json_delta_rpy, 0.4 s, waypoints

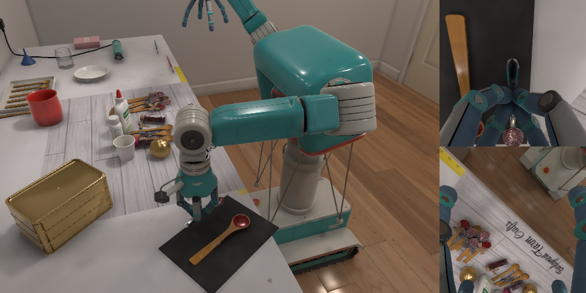R 352 -180 269, 0 0 -100, 0 100 0, 126, tips 0 -73 123, 72 0 123, 0 72 123, -72 0 123. L 549 451 52, 0 0 -100, 96 -27 0, 3, tips 0 8 124, 10 0 124, 0 -8 122, -8 0 121. Camera 656 960 599, -24 -78 -58, -95 30 0

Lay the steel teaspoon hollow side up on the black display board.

{"right": {"position": {"x": -0.1, "y": -0.1, "z": 0.0}}, "left": {"position": {"x": 4.6, "y": 20.7, "z": -28.5}, "rotation": {"roll": 0.3, "pitch": -0.6, "yaw": 0.0}, "grip": 0.00, "thumb": {"thumb_x": 0.0, "thumb_y": -7.2, "thumb_z": -4.0}, "index": {"index_x": -11.9, "index_y": 0.0, "index_z": -6.1}, "middle": {"middle_x": 0.0, "middle_y": 6.1, "middle_z": -3.2}, "ring": {"ring_x": 6.2, "ring_y": 0.0, "ring_z": -3.2}}}
